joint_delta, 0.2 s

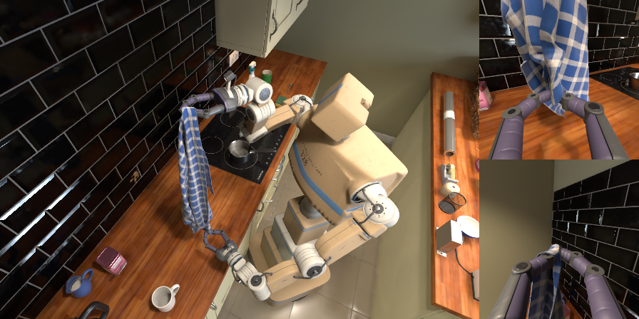R joints 93 -18 -24 81 35 -79 80, 560 -47 1708, 97 21 9, 21 -98 1, 0, tips 0 -4 146, 0 6 147. L joints 50 7 -20 26 -64 22 84, 554 30 1110, 37 -93 -6, -93 -37 1, 0, tips 0 -1 144, 0 -17 144. Torso joints 690. Camera 625 515 2165, -24 -60 -77, -94 34 3

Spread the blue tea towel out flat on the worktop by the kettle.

R501499501499500501500500t500524485i500462473 L539498238426649724624500t500480486i500530483
